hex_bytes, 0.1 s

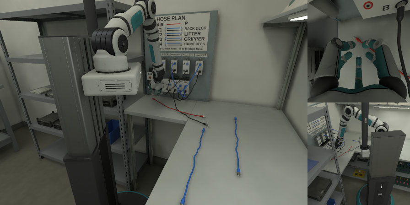R 7 430 1322, -9 77 63, 11 64 -76, 39, tips 0 -27 146, 26 -9 146, 16 22 146, -16 22 147, -26 -8 147. Base. Camera 530, -1 37 93, 100 2 0

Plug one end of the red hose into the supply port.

7FD7F583B800800800C288008148008008008007F37F380080080080080D807800800800800
